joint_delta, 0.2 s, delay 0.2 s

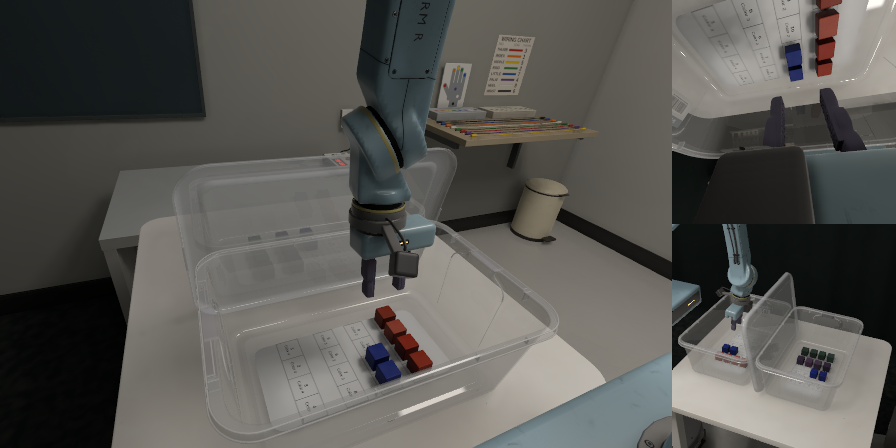R joints -20 41 -7 131 18 19 -13, 407 96 146, -11 0 -99, 1 -100 0, 36. Torso joints 595. Base. Camera 100 298 441, 79 -37 -49, -39 -92 6

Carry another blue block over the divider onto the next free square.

R551606569502556361513500
